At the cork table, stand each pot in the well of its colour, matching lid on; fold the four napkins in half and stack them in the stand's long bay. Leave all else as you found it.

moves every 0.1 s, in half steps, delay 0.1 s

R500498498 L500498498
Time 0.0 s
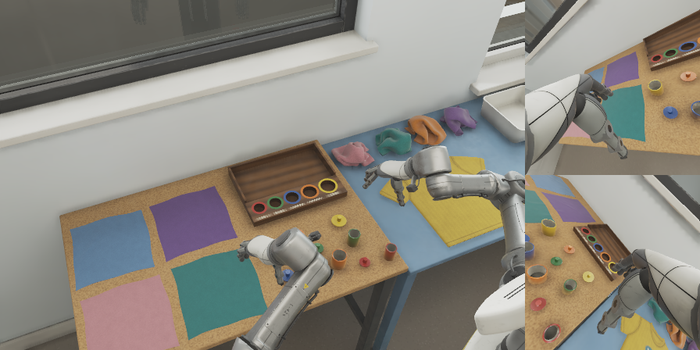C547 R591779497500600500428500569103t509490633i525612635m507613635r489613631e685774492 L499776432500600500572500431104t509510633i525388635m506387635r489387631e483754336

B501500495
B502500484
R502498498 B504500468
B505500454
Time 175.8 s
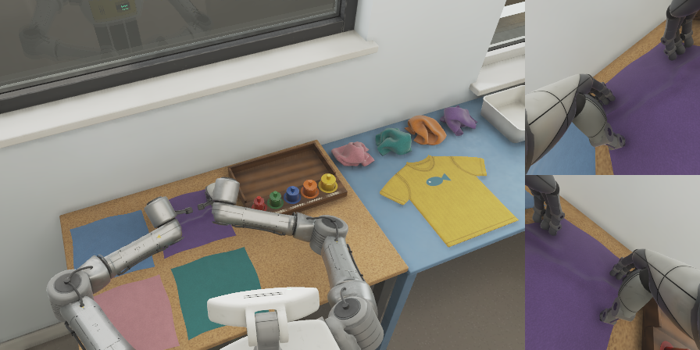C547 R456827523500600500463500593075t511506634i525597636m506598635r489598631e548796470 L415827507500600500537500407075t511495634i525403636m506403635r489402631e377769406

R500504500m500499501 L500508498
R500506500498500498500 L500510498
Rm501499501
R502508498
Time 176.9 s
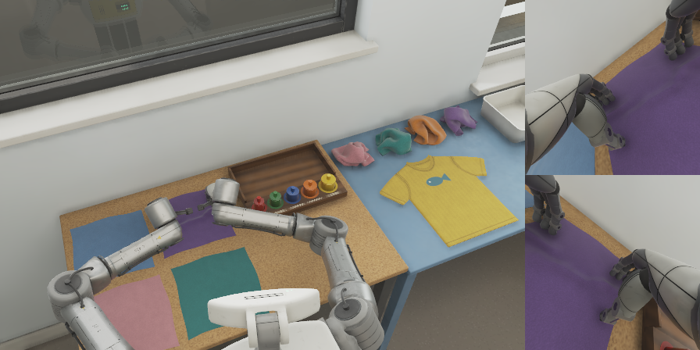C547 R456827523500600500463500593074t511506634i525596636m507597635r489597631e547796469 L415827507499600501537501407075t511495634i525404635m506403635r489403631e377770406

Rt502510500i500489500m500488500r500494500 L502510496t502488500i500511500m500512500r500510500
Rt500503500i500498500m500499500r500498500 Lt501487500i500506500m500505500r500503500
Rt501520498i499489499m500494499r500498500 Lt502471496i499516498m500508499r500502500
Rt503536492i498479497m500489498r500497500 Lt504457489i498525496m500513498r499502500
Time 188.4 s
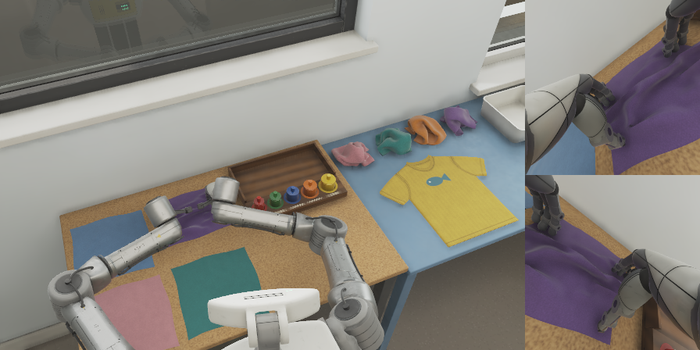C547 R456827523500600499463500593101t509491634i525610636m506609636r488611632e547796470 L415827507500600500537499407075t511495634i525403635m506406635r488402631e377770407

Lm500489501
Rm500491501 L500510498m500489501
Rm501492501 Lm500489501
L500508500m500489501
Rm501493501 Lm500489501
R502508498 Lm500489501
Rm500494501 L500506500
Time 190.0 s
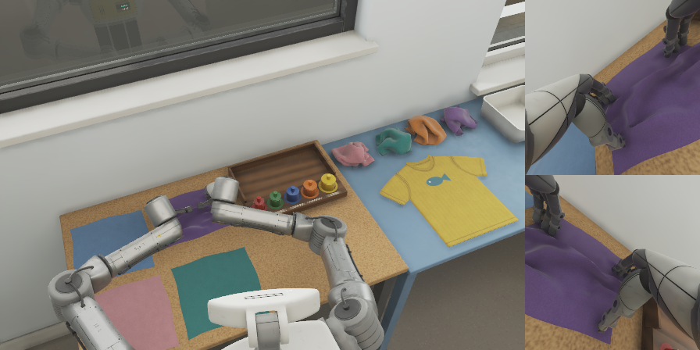C547 R456827523500600499463501593102t509491633i525610635m506609635r488611632e547796470 L415827507500600499537499407078t511496634i525402635m507401635r488402631e377770407

R502488498494500498500t502509500i500493500m500489500r500491500 L500488500496500498500t500499500i500501500r500501500
R502474498t502509500i501495499m500495500r500490500 L502474498494500498500t500496500i500502500m500502500r500501500
R504468488496500498500t501505500i500496498m500496500r500496500 L506468488496502498500t500502500i500499500r500498500
R511472474496500498500t501504500i500500499m500497500r500496500 L511472472496502498500t500502500
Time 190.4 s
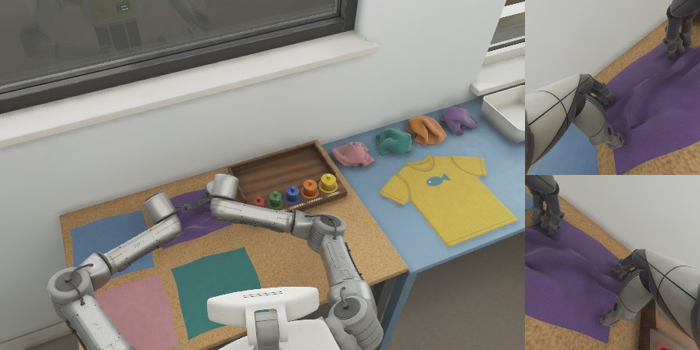C547 R456825524501600496463504593082t511502634i525601637m506600635r488601632e546794470 L415825507501600497537497407073t511493634i525404635m507402635r489404631e377768407

R517480460496500498500t500502500i500498499 L517482458496500498500
R521490449496500498500t500504500i500499500m500499500 L521492447496500498500
R523496441496498498500t500511500i500494500m500497500r500495500 L523498443496500498500
R525500439496500498500t500499500i500498500m500499500r500499500 L525500441494500498500e484492482
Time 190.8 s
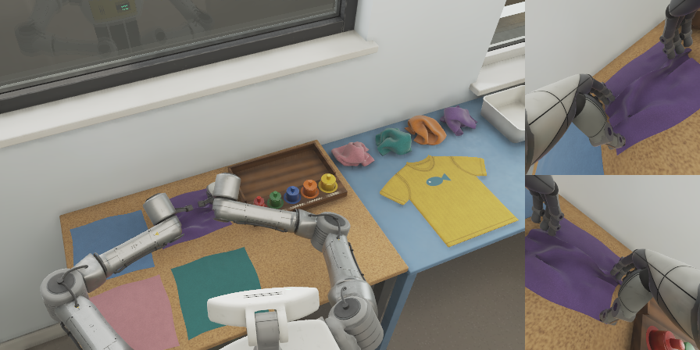C547 R459821516502600494463506593076t511506634i525599635m506597635r489598632e549794470 L418821499502600495537494407075t511494634i525404635m507403635r488403631e374766404

R525500441494500498500e522510495 L525500441
R523502445t499494500e518508496 L523500445496500498500
R517506456496500498500 L517508456496500498500
R511518470 L513518470
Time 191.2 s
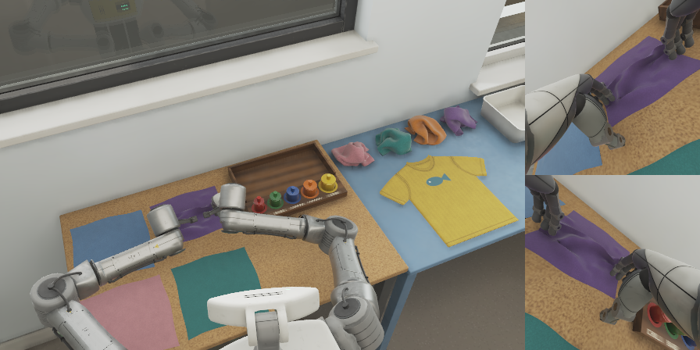C547 R464821503503600492463509592074t511506634i525597635m506596635r489596632e555797469 L423821487503600492537492407075t511495634i525404635m507403635r488403631e370764400

R508522482 L508520482
R504518490 L504518490498500500500
R502510494 L502512494
hold
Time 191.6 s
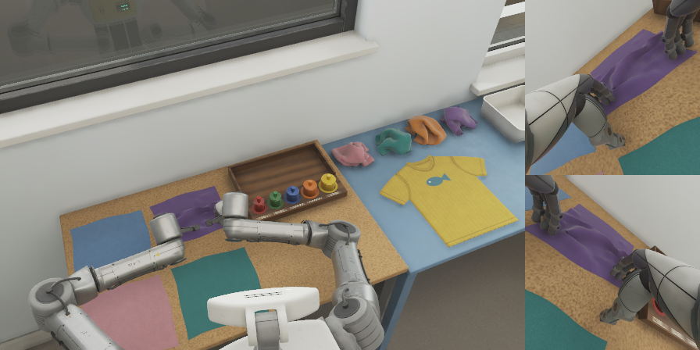C547 R466825499503599490463510592075t511505634i525597635m506596635r489597632e557800468 L424825483504600491537490407075t511495634i525404635m507403635r488403631e369767399

hold
hold
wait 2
L502498500
hold
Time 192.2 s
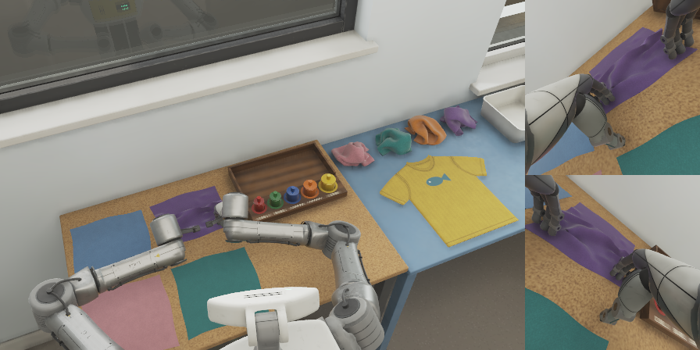C547 R466825499504599490463510592075t511505634i525597635m506596635r489597632e557801468 L425825482504599491537490408075t511495634i525404635m507403635r488403631e369767399

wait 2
R502500498
L500500498
R502502498 L500502498
R500500498 L500502498
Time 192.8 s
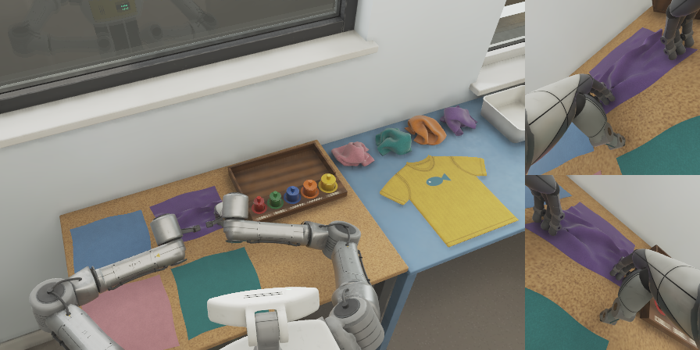C547 R466825499504599490463510592075t511505634i525597635m506596635r489597632e557801468 L425826483504599491537490407075t511495634i525404635m507403635r488403631e369767399

R500500498 L502504498
R500500498
R500502498
R500504500
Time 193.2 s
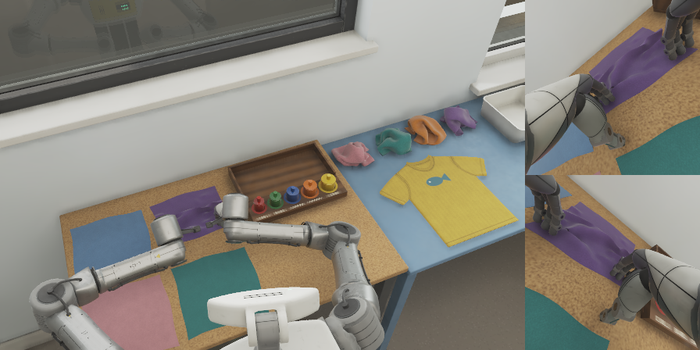C547 R466826498503599490463510592075t511505634i525597635m506596635r489597632e557801467 L425826483504600491537490407074t511495634i524404635m507403635r488403631e369768399

Li501499500
R502502498
Rm501502501 L500504498
Lm499500501
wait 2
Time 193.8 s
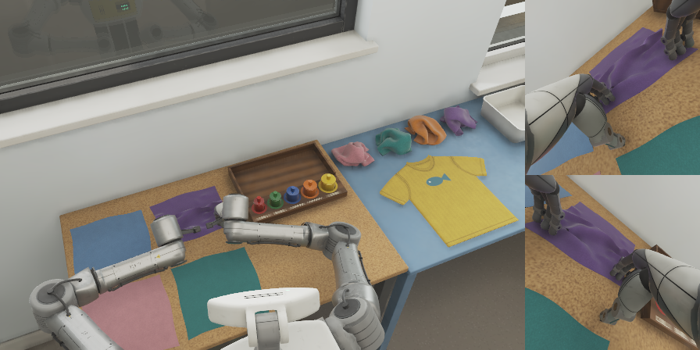C547 R466826499503600491463510592075t511505634i525597635m507596635r489597632e557801467 L425826483503600492537491407075t511495634i525404635m506403635r488403631e369768399

L502504496i500499500
R502504494 L502504494
R504504488m500502500 L504504488m500500501
R506502484 L506504484i500501500
R508502480 L508504480
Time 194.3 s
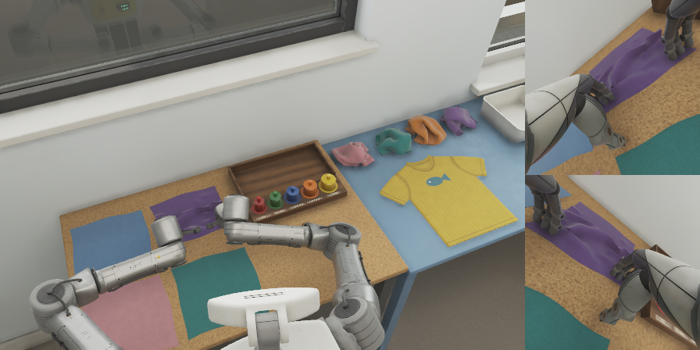C547 R466826498503600491463509592076t511505634i525597635m507599635r489597632e558802467 L425826482503600492537491407076t511495634i525403635m506401635r488403631e369768398

R509504478 L509504476m500505501
R509504476m499496501 L509504476m500507500
R509504476 L509504476m500508500
R509504478m499494501 L509504476m500508500
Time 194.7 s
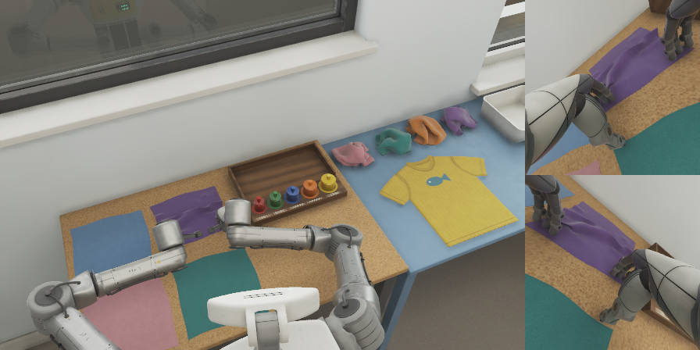C547 R467826494503600491463509592078t511505634i525597635m507602635r489597632e559803466 L427826478503600492537491407077t511495634i525404635m506399636r488403631e368768397

R509504478m500492501 L509504476m500506500
R509504476m500491500 L509504478m500505500
R509504476m500492500 L509504476
R509504476m500493500 L509504476
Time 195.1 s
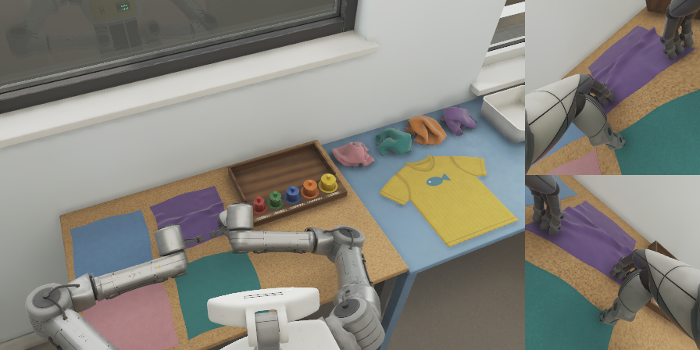C547 R469826490503600492463509592076t511505634i525597635m506599636r489597632e561804466 L428826474503600492537491407075t511495634i525404635m506404635r488403631e367769396

R509504476 L509504476
R509504478 L509504478
R510504480 L509504478
R510504482 L508504482
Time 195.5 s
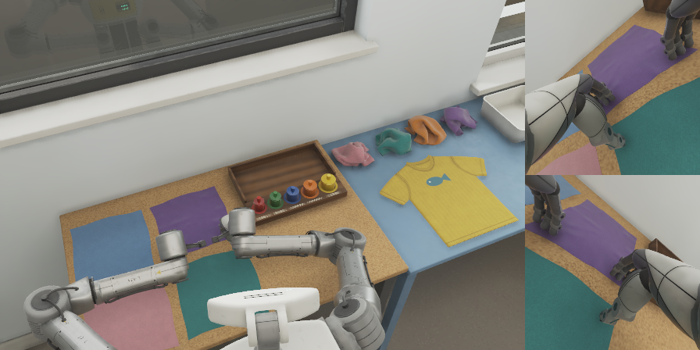C547 R471826486503600492463509592075t511505634i525597635m506596635r489597632e562805465 L430826470503600492537491407075t511495634i525404635m506404635r488403631e366769395

R508504486 L506506486
R504504490m501497500 L504506490
hold
hold
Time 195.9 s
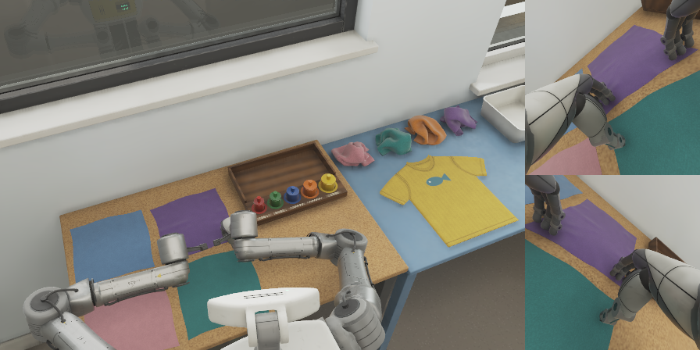C547 R472826483503600491463509592075t511505634i525597635m506596635r489597632e563806464 L431826467503600492537491407075t511495634i525404635m506403635r488403631e366770394

hold
R502496496t501503500i500496500m500495500r500497500e502490506 L502498494t500497500i500503500m500501500r500504500
R500490498500500500500t501506500i500494500r500494500e504480510 L502492494498500500500t501494500i500507500r500505500
R498482502502500500500t502509500i500494500m500495500r500496500e502472514 L498484500500500500500t501491500i500505500m500499500r500505500
R496476510502498500500t501504500i500494500m500495500r500495500e500468514 L496478508502498500500t501496500i500505500m500499500r500505500
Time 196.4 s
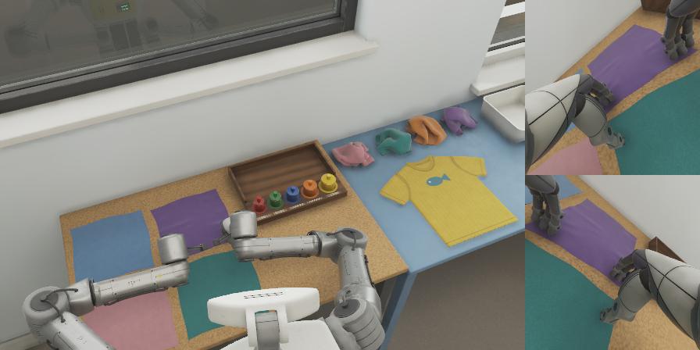C547 R472826483503600491463509592068t512508634i525593635m507591635r489594632e563804465 L431826467503600491537491407070t512492634i525407635m506404635r489406631e366769394

R489484526502498500500t501504500i500495500r500495500e496476512 L489484524t501496500i500504500r500505500
R483494544502498502500t500503500i500497500m500499500r500493500 L483494542502498502500t500498500i500502500m500502500r500503500
R479500555502498502500t501513499i500493500m500497500r500498500 L479502553504498502500t500488499i499506500m500505500r500502500
R477500557504498502500t500501500i500499500m499500500 L479500555t500499500i500501500m500503500
